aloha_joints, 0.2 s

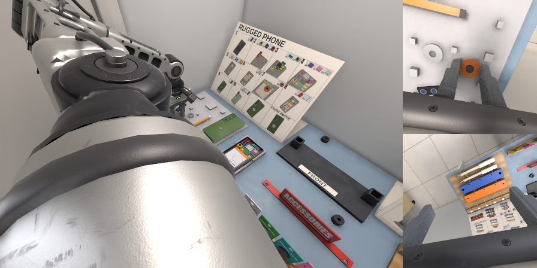R joints 1 130 43 98 -38 115 -143, 273 -296 521, 0 0 -100, 0 100 0, 110. L joints 75 111 -111 100 89 -54 91, 189 573 30, 0 0 -100, -98 -21 0, 29. Torso joints 417. Base. Head 66 49. Camera 71 71 507, 26 60 -76, 92 -40 0
[1.315, 1.934, -1.944, 1.751, 1.551, -0.950, 1.586, 0.26, 0.010, 2.276, 0.743, 1.718, -0.657, 2.005, -2.495, 1.00, 0.417, 0.000, 0.000, 0.000, 1.158, 0.857]

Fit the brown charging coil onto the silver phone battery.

[1.320, 1.940, -1.908, 1.840, 1.502, -0.995, 1.634, 0.25, 0.010, 2.276, 0.743, 1.719, -0.657, 2.005, -2.495, 1.00, 0.417, 0.000, 0.000, 0.000, 1.156, 0.856]
